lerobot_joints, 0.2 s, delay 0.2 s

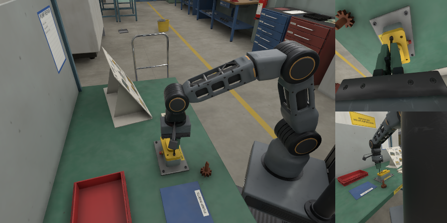R joints -31 17 96 0 66 -90, 445 232 126, 1 0 -100, 85 52 0, 4. Torso joints 381. Base. Camera 241 696 633, 36 -72 -59, -90 -44 -1
{"j1.pos": -31.2, "j2.pos": 16.9, "j3.pos": 96.4, "j4.pos": -0.3, "j5.pos": 66.5, "j6.pos": -90.2, "grip.pos": 5, "t1.pos": 380.7, "forward.pos": 0.0, "left.pos": 0.0, "turn_left.pos": 0.0}

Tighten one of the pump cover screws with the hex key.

{"j1.pos": -31.0, "j2.pos": 17.5, "j3.pos": 95.9, "j4.pos": -0.3, "j5.pos": 66.3, "j6.pos": -37.8, "grip.pos": 0, "t1.pos": 380.5, "forward.pos": 0.0, "left.pos": 0.0, "turn_left.pos": 0.0}
